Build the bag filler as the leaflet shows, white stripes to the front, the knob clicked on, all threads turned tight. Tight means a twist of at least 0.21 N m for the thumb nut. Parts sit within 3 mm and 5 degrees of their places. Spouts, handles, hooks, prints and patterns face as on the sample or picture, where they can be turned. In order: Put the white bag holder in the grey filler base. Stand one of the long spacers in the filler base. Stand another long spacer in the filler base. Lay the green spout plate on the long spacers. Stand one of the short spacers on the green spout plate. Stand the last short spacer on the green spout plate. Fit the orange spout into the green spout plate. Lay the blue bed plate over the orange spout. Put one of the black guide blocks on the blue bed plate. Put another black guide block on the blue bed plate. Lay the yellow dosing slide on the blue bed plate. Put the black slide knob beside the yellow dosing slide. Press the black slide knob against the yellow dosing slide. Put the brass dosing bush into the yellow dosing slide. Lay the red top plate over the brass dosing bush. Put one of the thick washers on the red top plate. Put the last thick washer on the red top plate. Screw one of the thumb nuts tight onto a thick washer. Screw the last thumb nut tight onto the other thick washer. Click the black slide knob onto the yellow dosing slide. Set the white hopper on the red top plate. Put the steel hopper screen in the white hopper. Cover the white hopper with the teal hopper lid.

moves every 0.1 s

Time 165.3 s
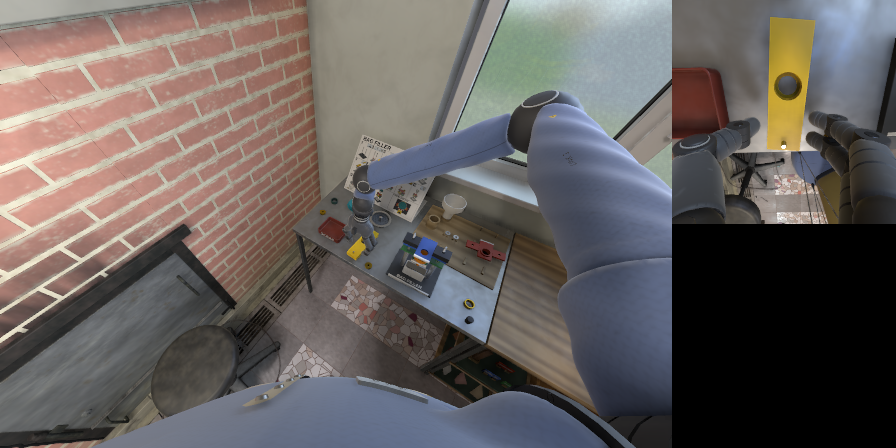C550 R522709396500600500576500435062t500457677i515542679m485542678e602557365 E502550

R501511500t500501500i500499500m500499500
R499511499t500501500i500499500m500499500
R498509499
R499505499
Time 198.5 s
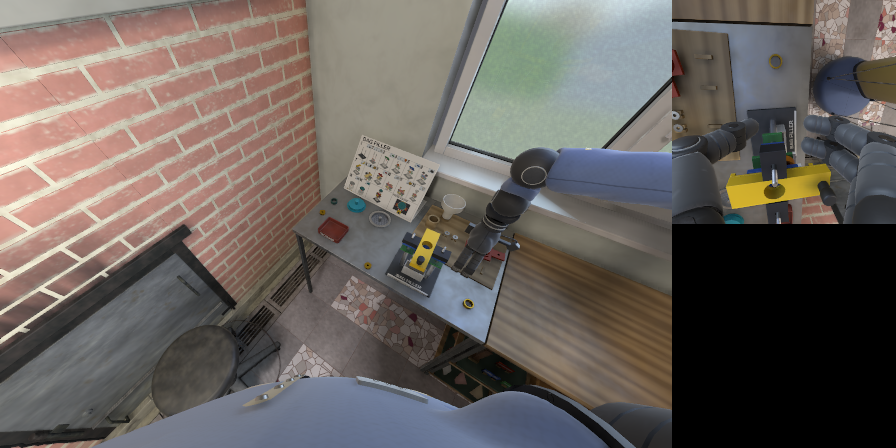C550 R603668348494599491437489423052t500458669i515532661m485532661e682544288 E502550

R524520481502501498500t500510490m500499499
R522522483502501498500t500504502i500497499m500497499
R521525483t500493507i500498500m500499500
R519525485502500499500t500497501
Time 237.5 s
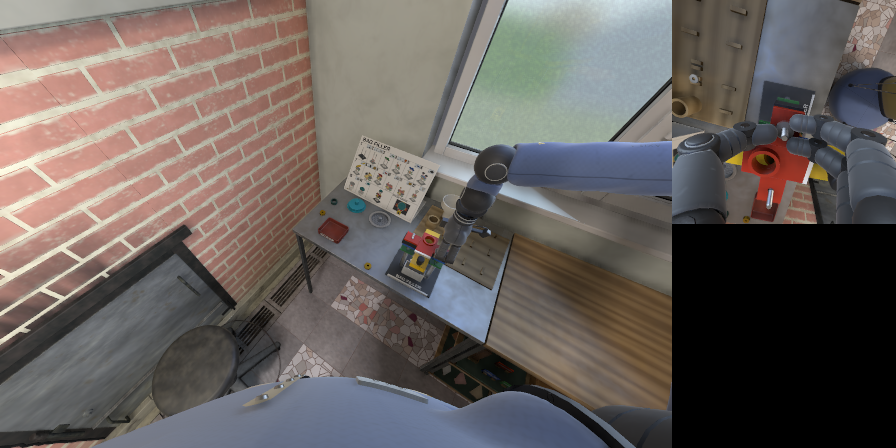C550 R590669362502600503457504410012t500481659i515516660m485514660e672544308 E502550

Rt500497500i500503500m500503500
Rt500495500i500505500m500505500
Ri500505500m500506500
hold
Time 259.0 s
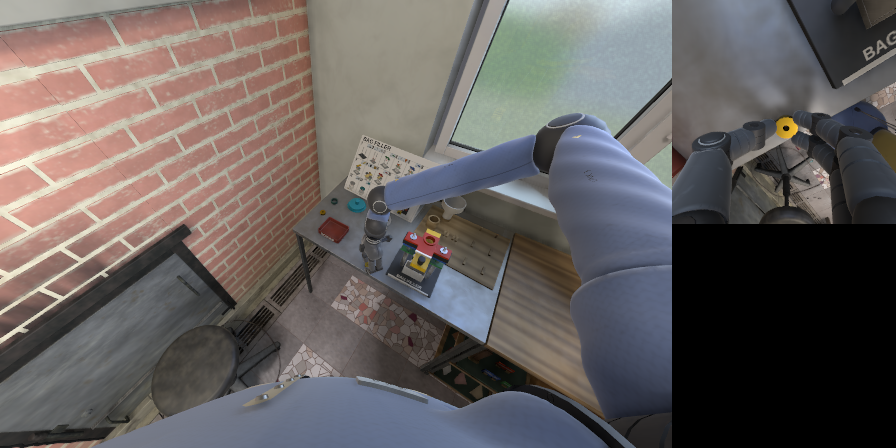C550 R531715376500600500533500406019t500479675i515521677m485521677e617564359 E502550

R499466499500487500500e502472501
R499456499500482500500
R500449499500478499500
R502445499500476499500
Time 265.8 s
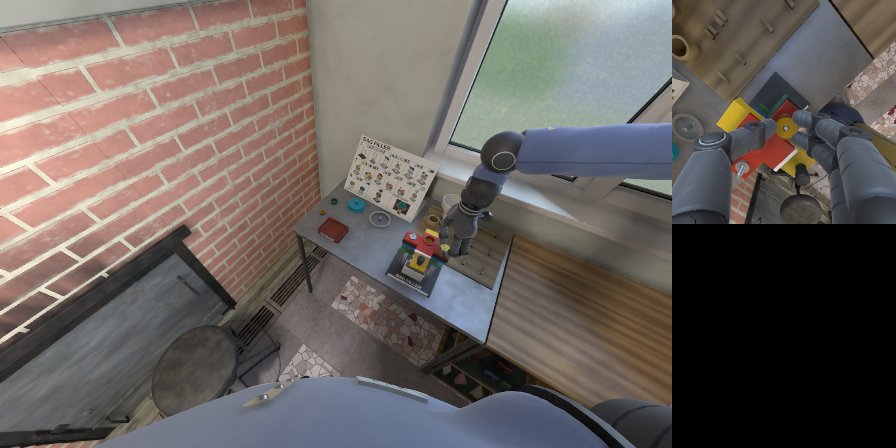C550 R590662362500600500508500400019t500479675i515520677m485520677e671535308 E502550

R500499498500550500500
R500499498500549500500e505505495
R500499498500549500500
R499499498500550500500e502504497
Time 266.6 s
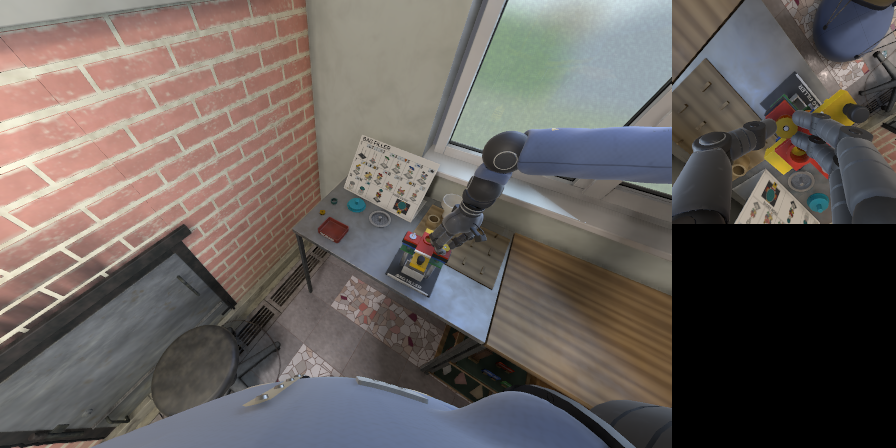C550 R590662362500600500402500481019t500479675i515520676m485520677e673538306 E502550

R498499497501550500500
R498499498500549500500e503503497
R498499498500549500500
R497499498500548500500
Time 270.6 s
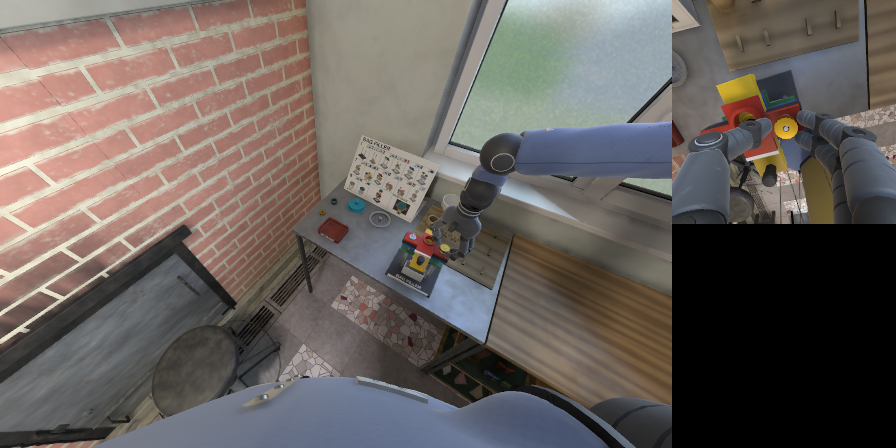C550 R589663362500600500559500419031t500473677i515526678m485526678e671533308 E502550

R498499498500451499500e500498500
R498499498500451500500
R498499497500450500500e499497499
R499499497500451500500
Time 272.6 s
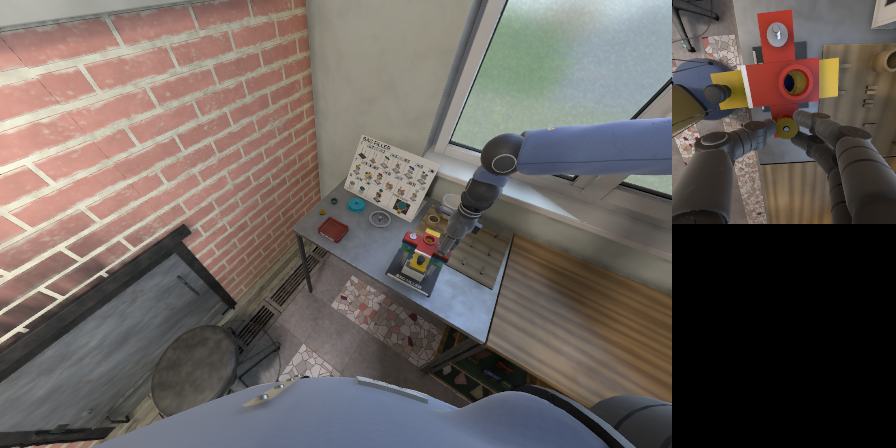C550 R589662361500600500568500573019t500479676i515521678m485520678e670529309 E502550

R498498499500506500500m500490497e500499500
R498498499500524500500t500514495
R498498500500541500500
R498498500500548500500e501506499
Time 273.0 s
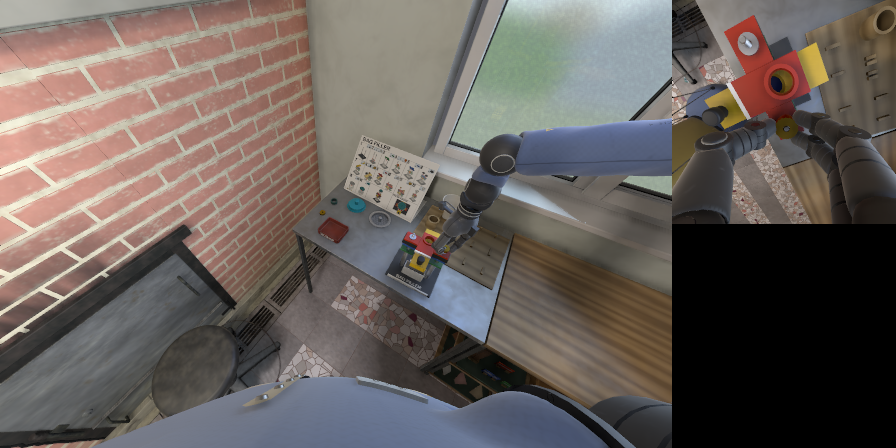C550 R589663361500600500592500540018t500480676i515521678m485520678e670530309 E502550

R498498500500549500500
R498498500500549500500e501505499
R499498500501549500500
R499498500501549500500e504505496
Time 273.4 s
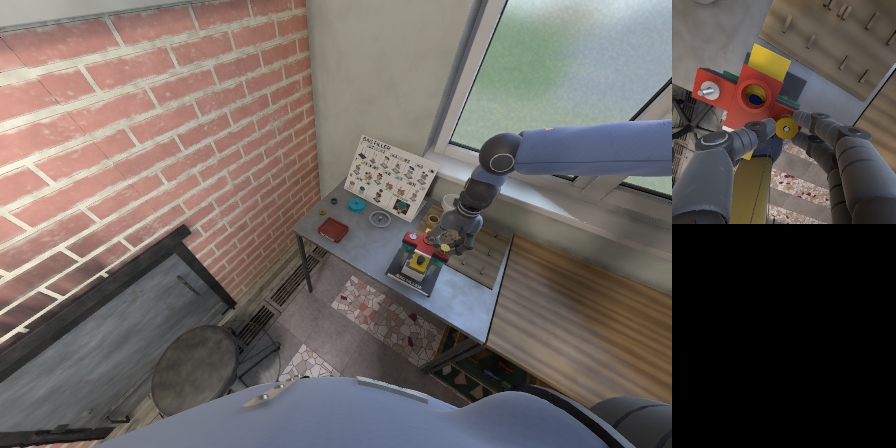C550 R589663362500600500595500469018t500480676i515521678m485520678e670531309 E502550

R499498500500550500500
R499498500500549500500e501505499
R499498500500549500500
R499498500501549500500e505505495
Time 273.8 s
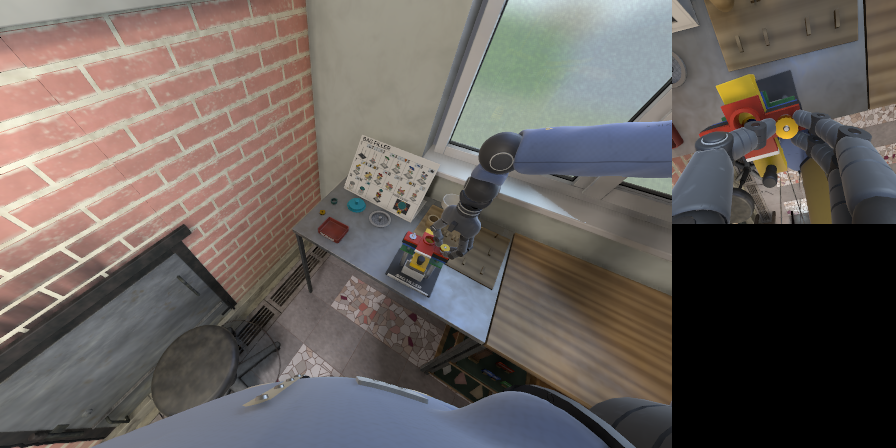C550 R589663362500600500552500414018t500480676i515521678m485520678e670533309 E502550

R500498500501549500500
R500498499500550500500e504505496
R500498499500550501500
R500499499500549500500e503504496
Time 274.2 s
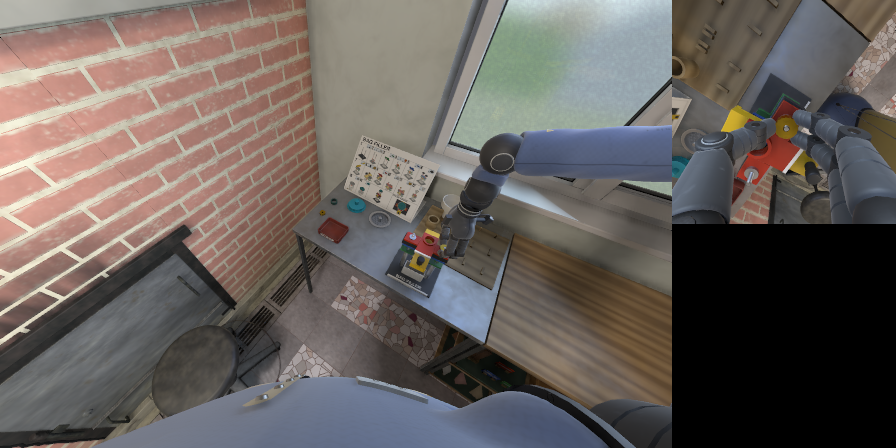C550 R589663362500600500490500400018t500479676i515521678m485520678e671536308 E502550

R500498499500550500500
R500498499500549500500
R500499498501550500500e503505496
R500498498501549500500
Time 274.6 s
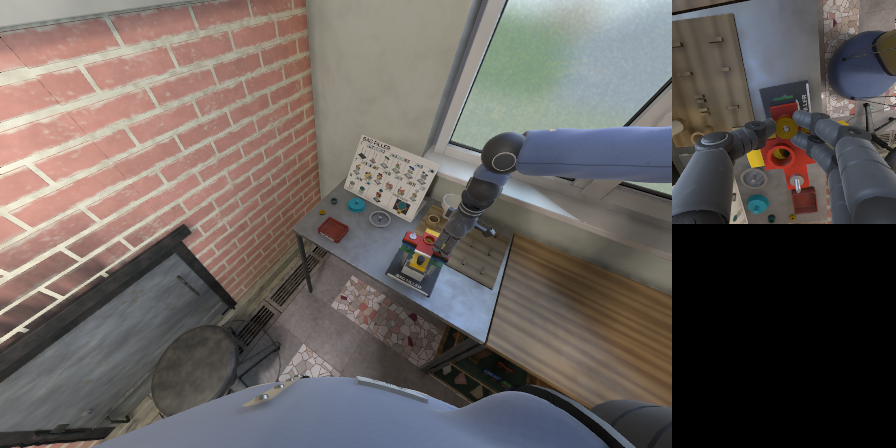C550 R590663362500600500421500439018t500479676i515520678m485520678e672537307 E502550

R499498498500549500500
R499499498500549500500e503504497
R499499498500549500500
R499498498500549500500
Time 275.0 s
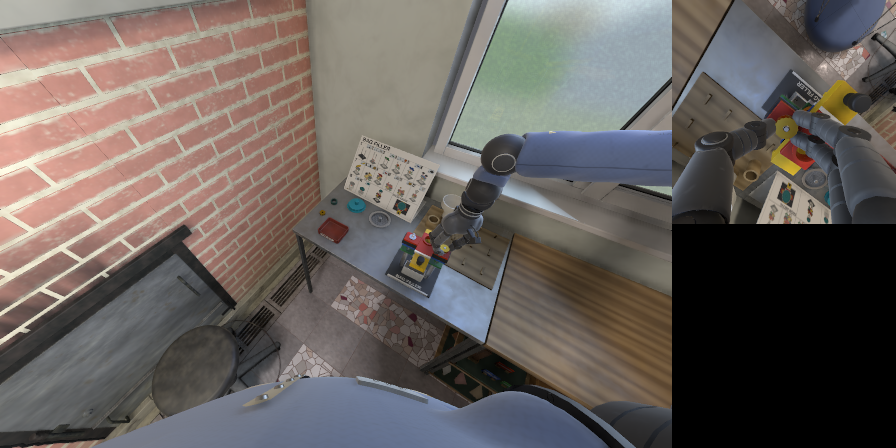C550 R590663362500600500400500497018t500479676i515520678m485520678e673539306 E502550

R499498498500550500500e503505496
R498499498500549500500
R498498498500549500500e502504497
R498498498500549500500
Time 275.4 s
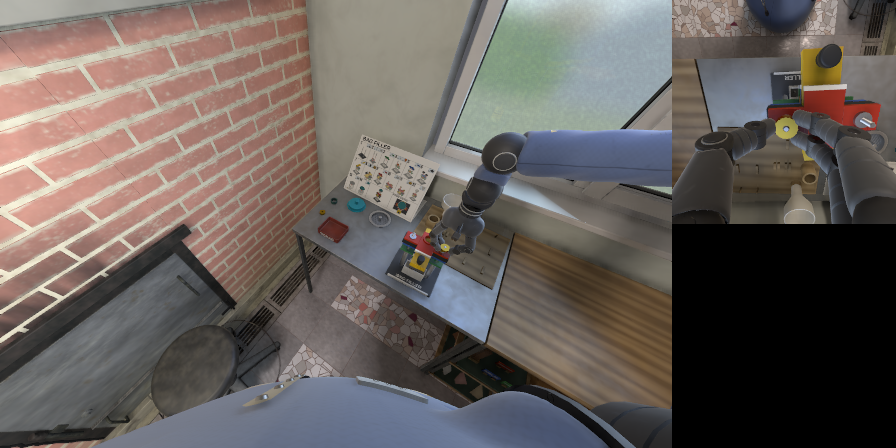C550 R590662361500600500430500571018t500479676i515520678m485520678e673539306 E502550

R498499498501550500500e502504497
R498499498501550500500
R497498498500549501500e503503496
R497498499500549501500
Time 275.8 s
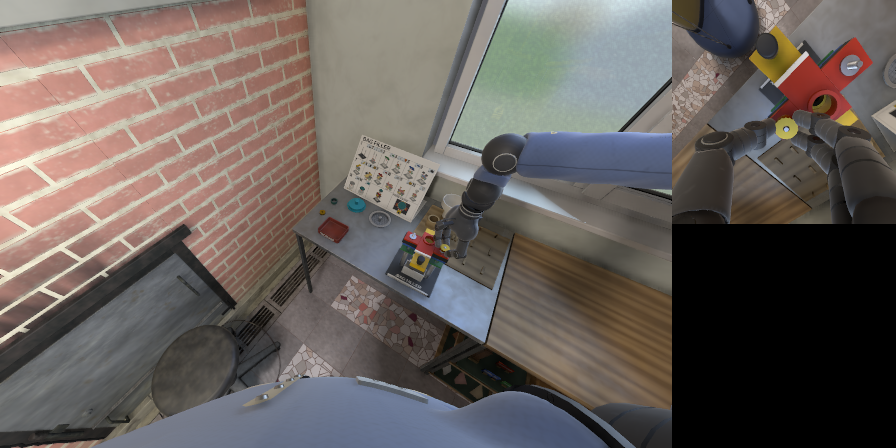C550 R590663361500600500494500600018t500479676i515520678m485520678e673541305 E502550

R497499499500546500500t500511496i500492498m500492498
R498498499500530500500t500504499i500497499m500497499
R498498499t500499500i500501500m500501500
Rt500498500i500502500m500502500
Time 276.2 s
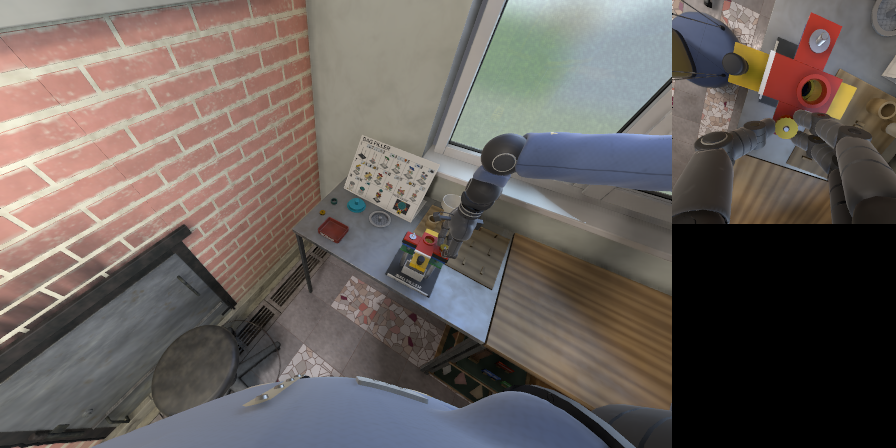C550 R589663361500600500529500596021t500478677i515522678m485521678e673543305 E502550

Rt500497500i500503500m500503500
Rt500496500i500504500m500504500
hold
hold
Rt500499500
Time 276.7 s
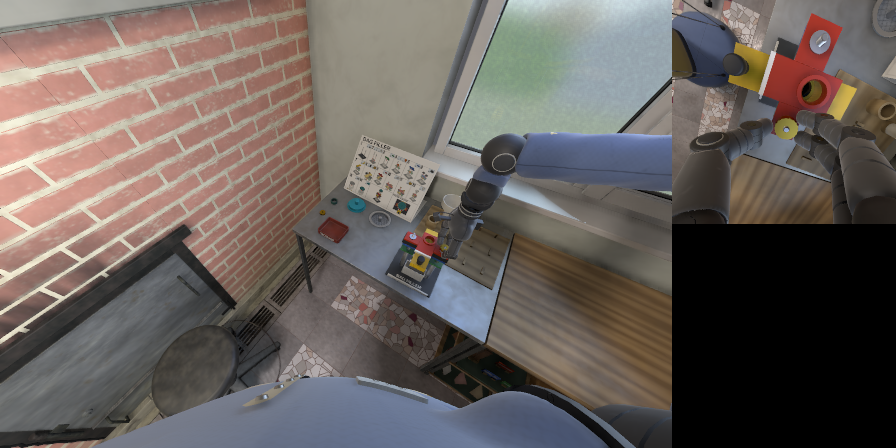C550 R589663361500600500529500596029t500474677i515525678m485525678e674543305 E502550

Rt500499500
R499499499500497500500
R499499499500480500500e500498499
R500499499500462499500
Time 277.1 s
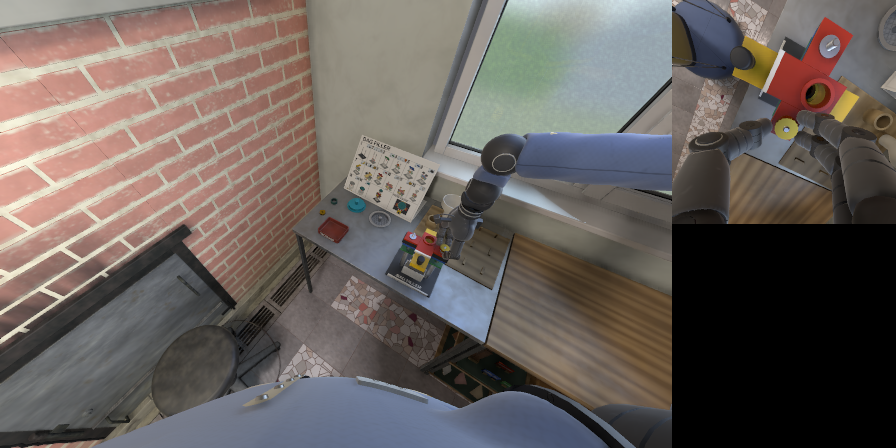C550 R589663361500600500518500598030t500473677i515526678m485526678e673542305 E502550

R500498499501453499500e501496498
R500498499500451500500
R500498500500450500500
R500499500500451500500e501497498
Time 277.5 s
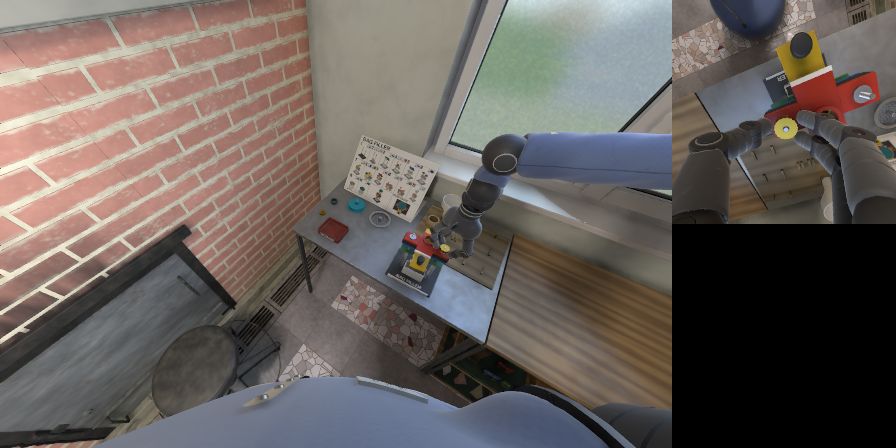C550 R590663361500600500442500581031t500473677i515526678m485526678e673541305 E502550

R500499500500450499500
R499498500500451499500
R499499500500451500500e501498498
R499498500500451500500
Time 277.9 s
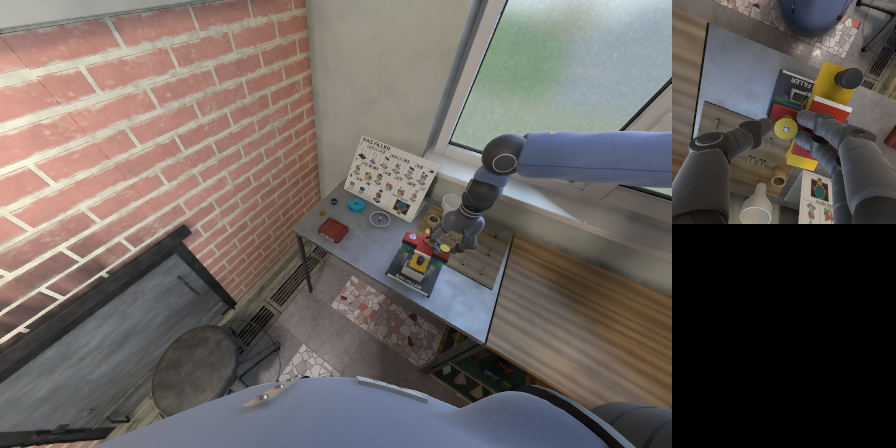C550 R590663362500600500405500532030t500473677i515526678m485526678e673540306 E502550

R499498500500450499500
R498498500500451499500e498497502
R498499501500450500500
R498498501500451500500
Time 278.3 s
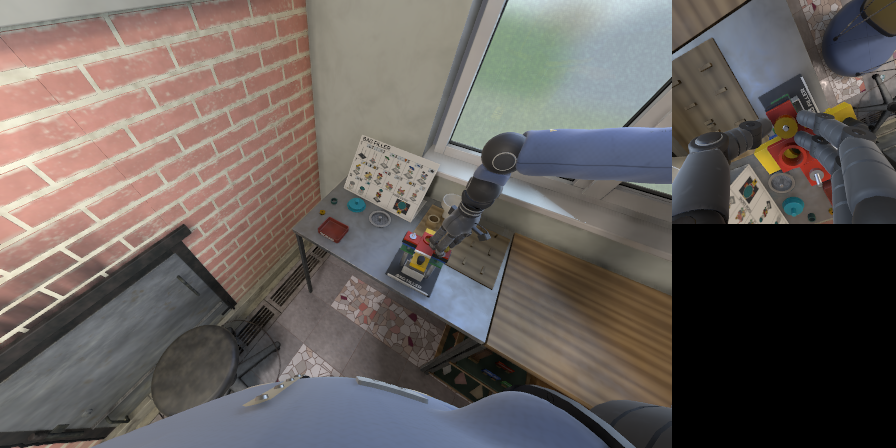C550 R590663362500600500412500452030t500473677i515526678m485526678e672537307 E502550

R498499500500452500500e500497500
R498499499500451499500
R498498499500450499500
R497498499500450500500e499497500
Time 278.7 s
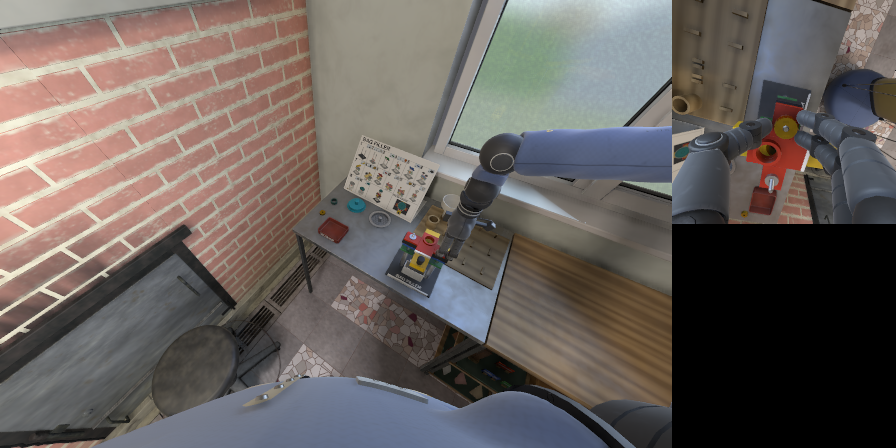C550 R590663362500600500466500406030t500473677i515526678m485526678e672537308 E502550

R497498499500451500500
R498498499501451500500e499496499
R498499499500451500500
R498499498500450500500
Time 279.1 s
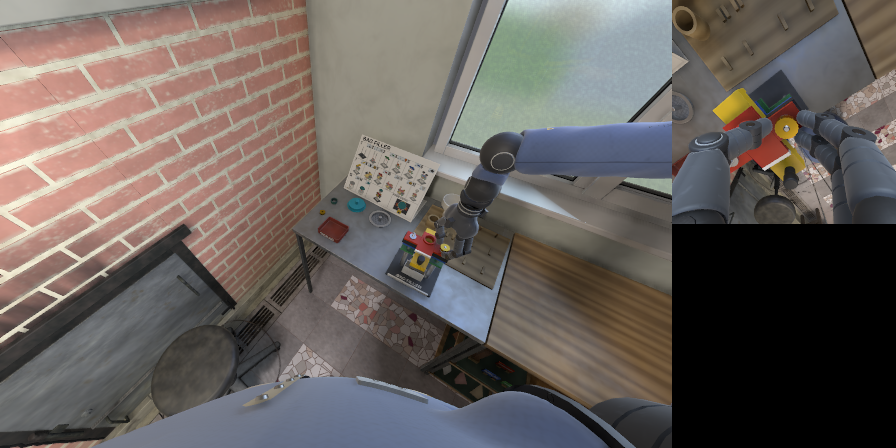C550 R589662362500600500528500404030t500473677i515526678m485526678e671533308 E502550

R498498498500451500500e499497500
R498498498500450499500t500499500
R497498498500451499500
R498499497500451500500e501498498
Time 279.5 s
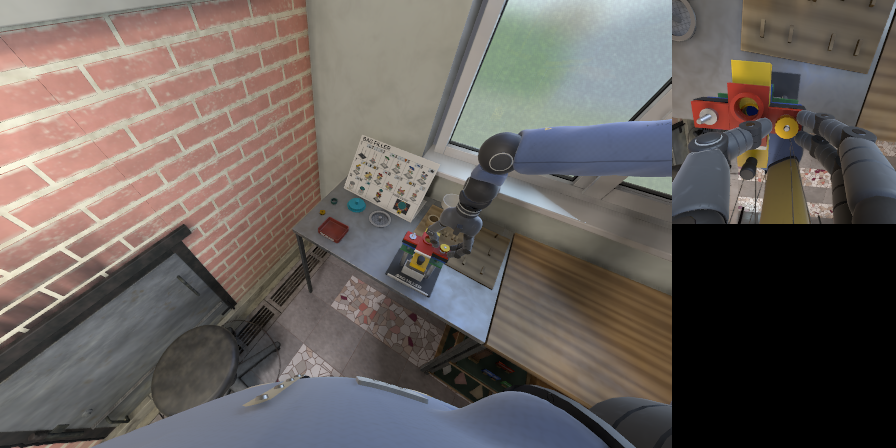C550 R589663362501600500585499447031t500473677i515526678m485526678e670532309 E502550

R499499498500451500500
R499499498500450500500e500496499
R499498498500450500500
R499498498500451500500
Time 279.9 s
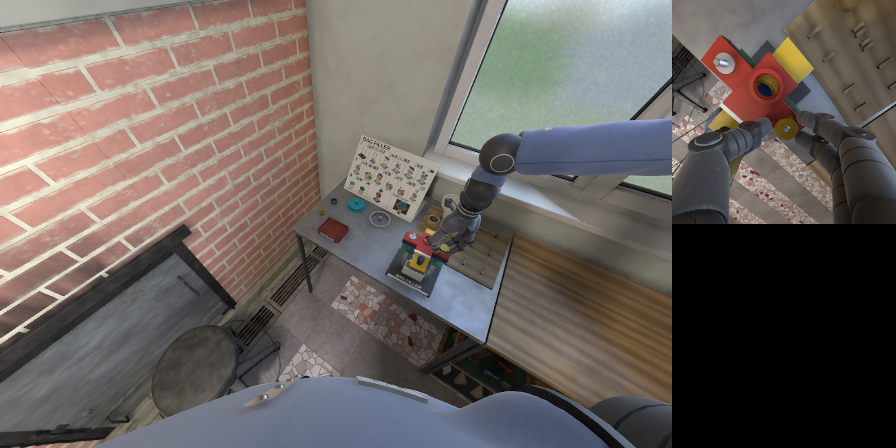C550 R589663361500600500597500526031t500472677i515526678m485526678e670530309 E502550

R500499497500451500500e500497498
R500499498500453500500t500503500i500497500m500497500
R499498499500467500500t500505500i500494500m500495500
R499498498500486500500t500505500m500495500
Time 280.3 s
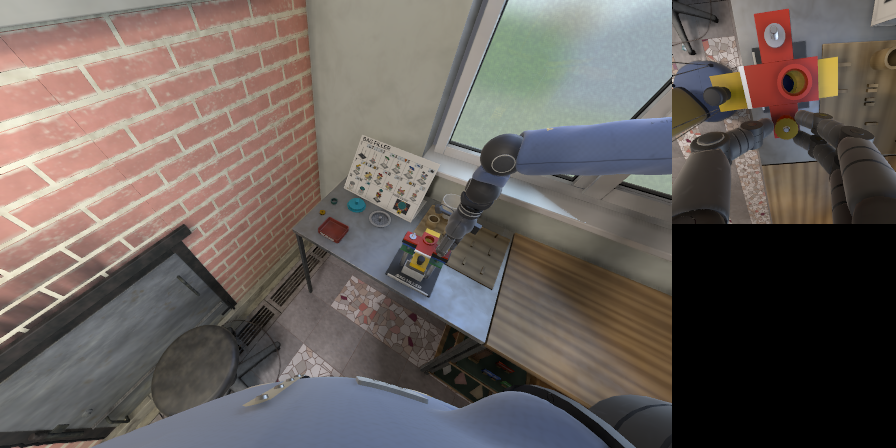C550 R589663361500600500568500573025t500476677i515523678m485523678e670529309 E502550

Rt500505500i500494500m500494500
Rt500505500i500499500m500499500
Rt500501500i500497499m500498499
Rt500506497i500493497m500494497
R499499499t500511495i500488496m500489496
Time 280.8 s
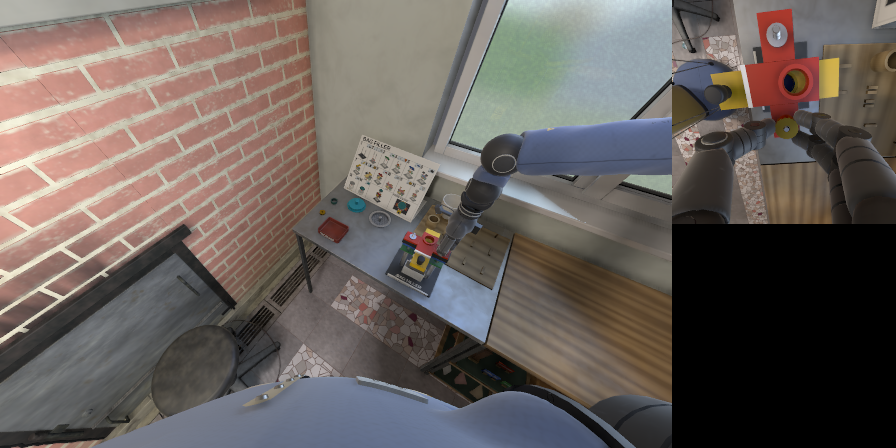C550 R589663361500600500568500573021t500479677i515522679m485522678e670529309 E502550

Rt500514494i500486495m500487496
hold
hold
R498498499500520500500i500488496m500489496
R498498500500540500500e500504500
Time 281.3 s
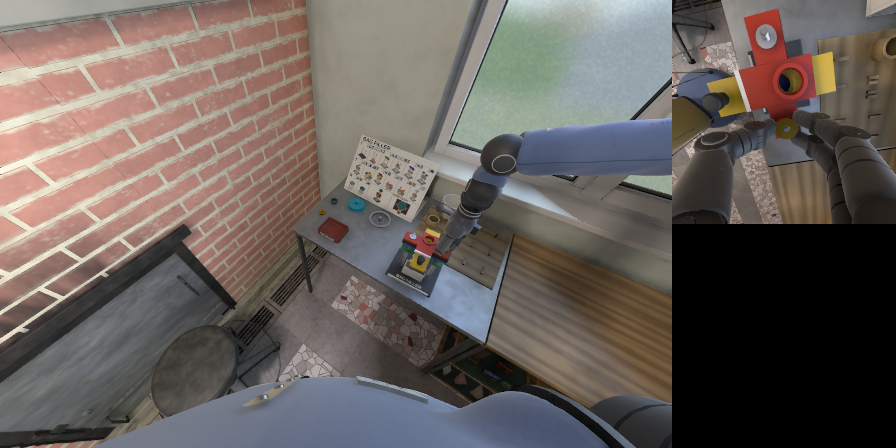C550 R589663361500600500581500558018t500479676i515520678m485520678e670529309 E502550

R498498500500548500500
R498498500500549500500
R498498500500549500500e503506498
R498498500500549500500
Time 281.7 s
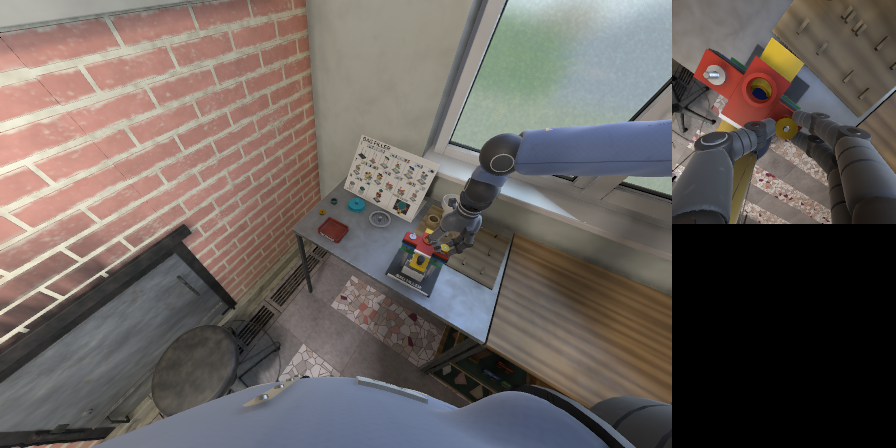C550 R589663362500600500600500491018t500479676i515520678m485520678e670531309 E502550

R498498500501549500500e503504497
R499498500501549500500
R499498500500550500500
R499498500500550500500e502505498
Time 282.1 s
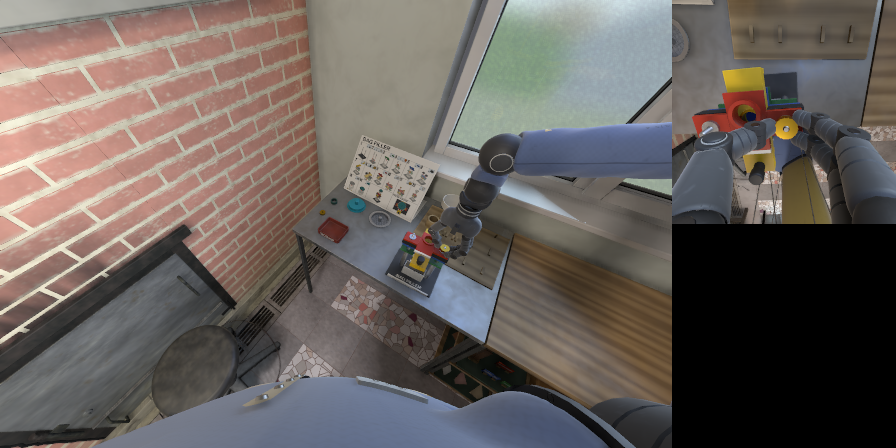C550 R589663362500600500575500434018t500479676i515520678m485520678e670533309 E502550

R499498500500550500500
R499498500500549500500e503504497
R499498500500550500500
R500498499501549500500e504505495
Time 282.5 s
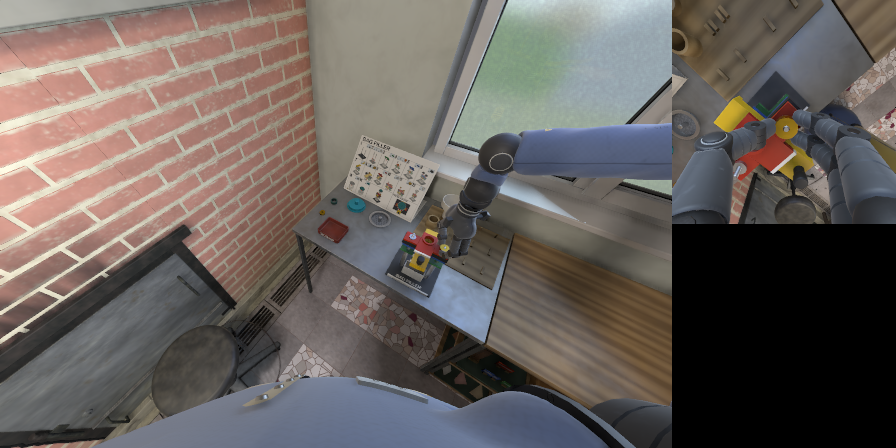C550 R589663362500600499512499401018t500479676i515520678m485520678e671535309 E502550

R500498499501549500500
R500498499500549500500e503505496
R500498499500549501500
R499498499501550500500e503505496
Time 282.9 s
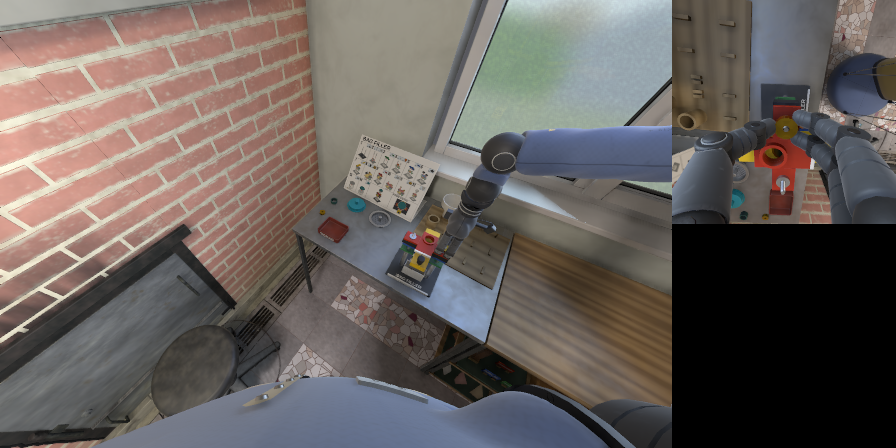C550 R590663362500600500436500423018t500479676i515520678m485520678e672536307 E502550

R499498499500549500500
R499498499500549500500e504504496
R499498498500549500500
R499498498500549500500e503504496
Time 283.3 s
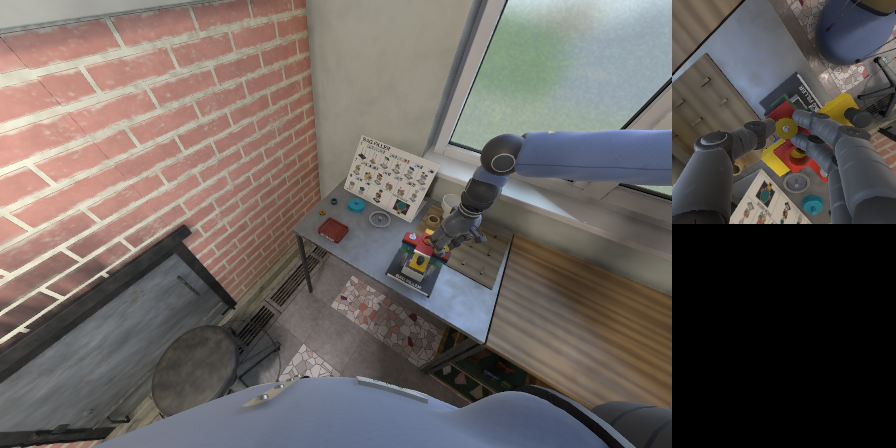C550 R590664362500600500401500485018t500479676i515520678m485520678e672539307 E502550

R499498498500549500500
R499498498501550500500e502505496
R499499498501550500500
R498498498500550500500e504504496
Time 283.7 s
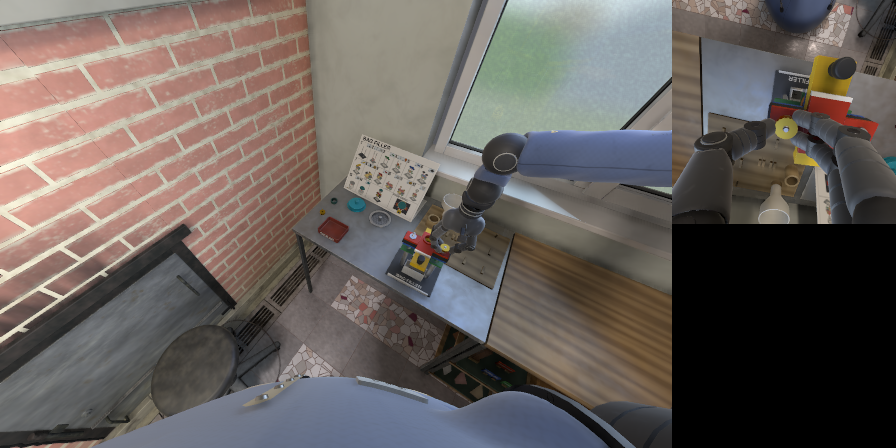C550 R590663362500600500416500554018t500479676i515520678m485520678e673539306 E502550

R498498498500550500500
R498499498500549500500e503502497
R498498498500549500500
R498498498500550500500
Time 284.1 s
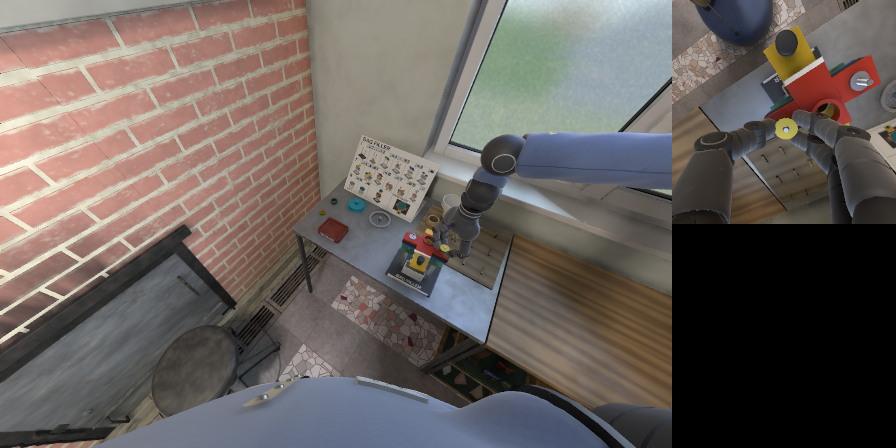C550 R590663361500600500473500596018t500479676i515520678m485520678e673541306 E502550

R498499498500549500500e501505498
R497498498501548500500t500512496i500490497m500491497
R498498499501533500500t500505499i500496499m500496499
R498499499500514501500t500499500i500501500m500501500
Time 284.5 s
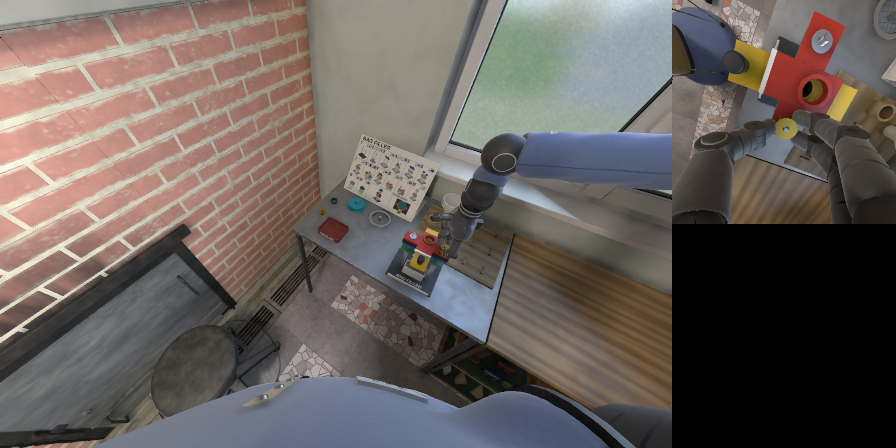C550 R589663361500600500527500596019t500479676i515520678m485520678e673542305 E502550

Rt500498500i500502500m500502500
Rt500497500i500503500m500503500
Rt500496500i500504500m500504500
hold
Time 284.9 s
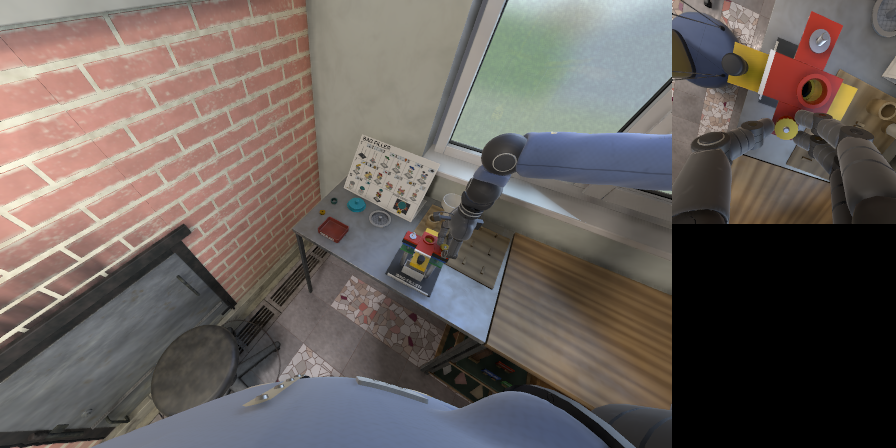C550 R589663361500600500529500596027t500475677i515524679m485524678e674542305 E502550

R499498499
R499498499500499499500
R500498499500484499500t500499500e500497500
R500499499500465500500
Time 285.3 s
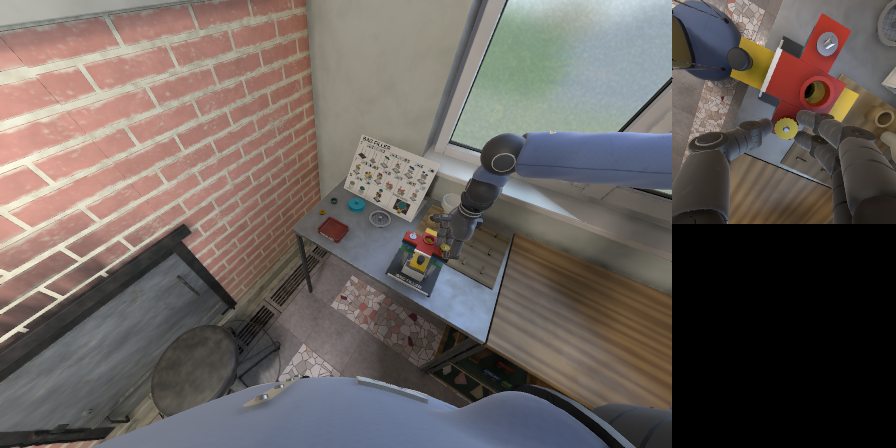C550 R590663361500600500513500599030t500473677i515526679m485525678e673542306 E502550

R500498499500453500500
R500499499500451500500e502498497
R500498500500451500500
R500498500500451499500e501496499
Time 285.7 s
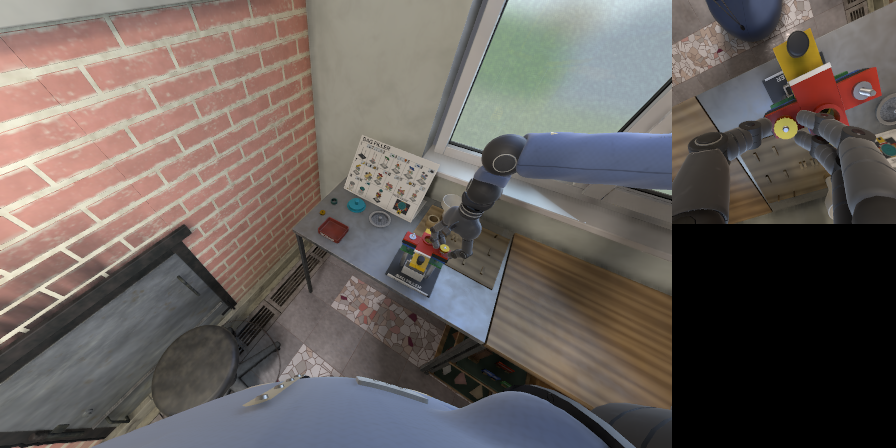C550 R590663361500600500445500584030t500473677i515526679m485526678e673541305 E502550

R500499500500450499500
R499498500500450500500e500497499
R499498500500451500500
R499498500500450500500
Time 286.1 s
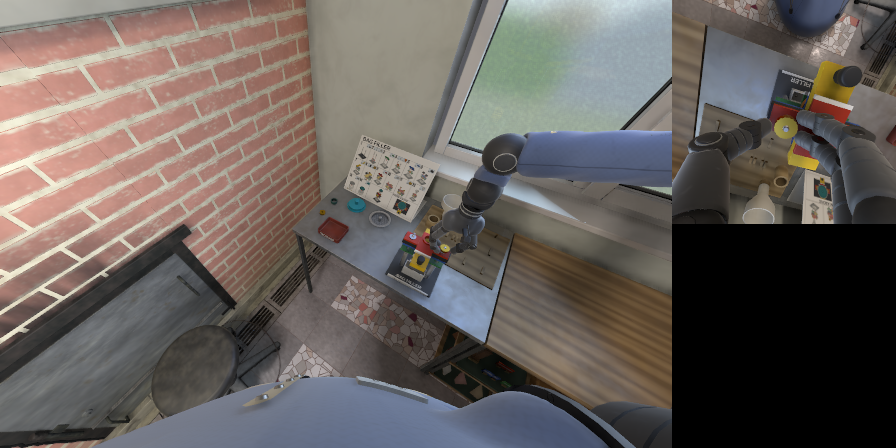C550 R590663362500600500406500534030t500473677i515526679m485526678e673539306 E502550

R499499500500451499500e499497501
R499499500500450499500
R498498501500451500500e500496500
R498498500500451500500
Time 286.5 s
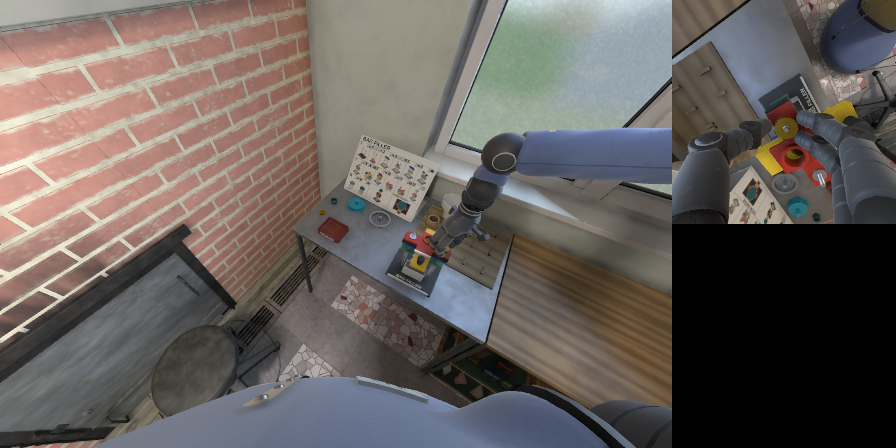C550 R590663362500600500411500455030t500473677i515526679m485526678e672538307 E502550

R498499500501451500500
R498499499500451499500e499498501
R498498499500451499500
R497498500500451500500e500495500
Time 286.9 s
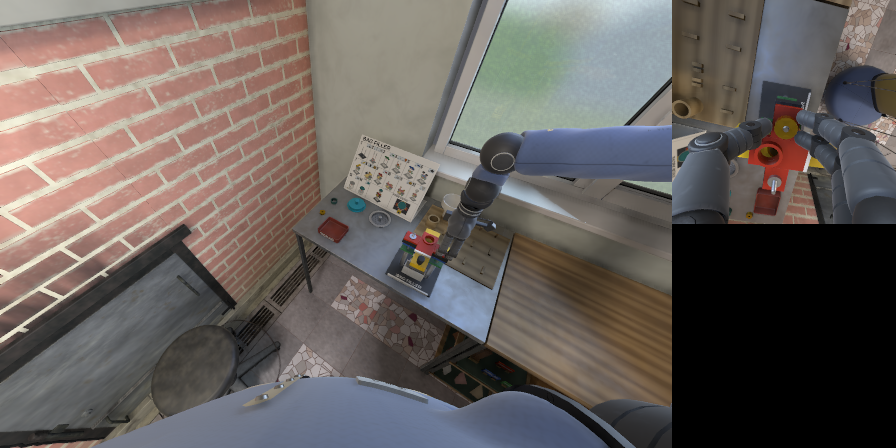C550 R590663362500600500463500407030t500473677i515526679m485526678e672536308 E502550

R497498500500451500500
R497498499500451500500
R498499498500450500500e500498499
R498499498500451500500
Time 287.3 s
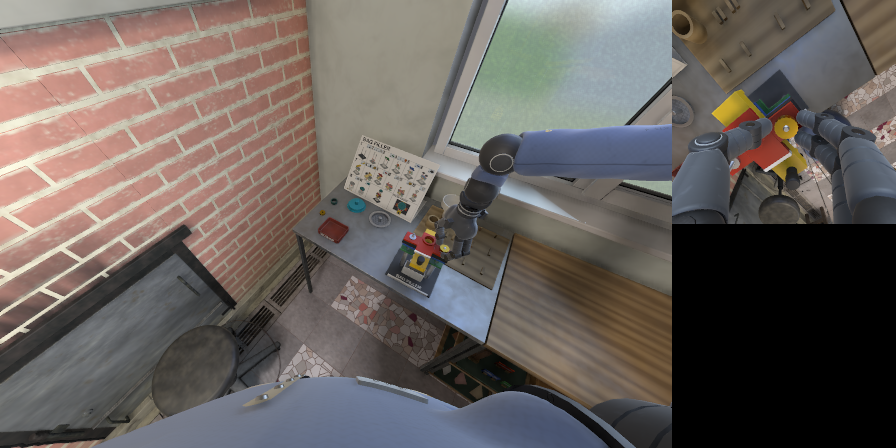C550 R589663362500600500534500406030t500473676i515526679m485526678e671535308 E502550

R498498498501451499500e499496500
R498499498501451499500
R498498498500450500500e501497498
R498498498499450500500
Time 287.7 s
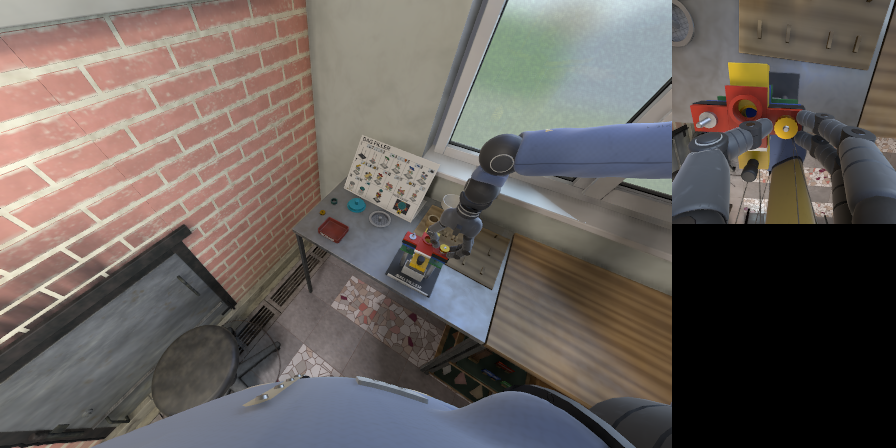C550 R589663362500600500587500451030t500473676i515526679m485526678e670533309 E502550

R498499498500451500500e499496500
R498500497500451500500
R499498498500451500500
R500498498500450499500e500497499
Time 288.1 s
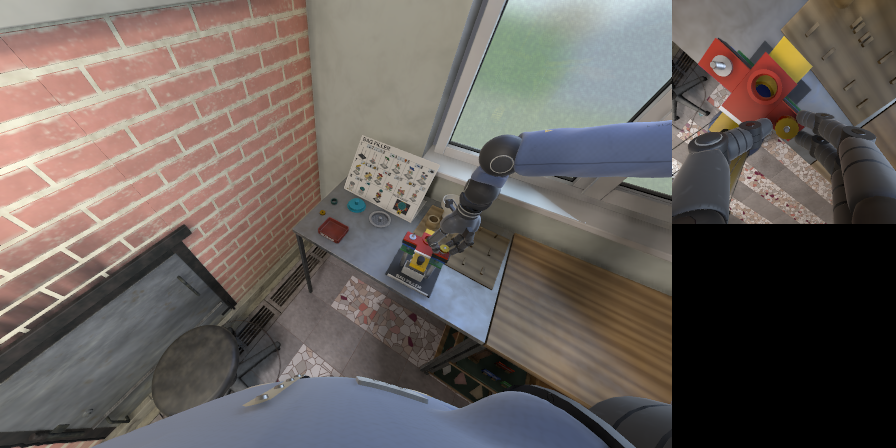C550 R589664361500600500599500512030t500473676i515526679m485526678e670531309 E502550

R500498498500450499500
R499498498500451500500t500501500i500498499m500499500e499496499
R499498498500464500500t500505500i500494499m500495500
R499499498500483500500
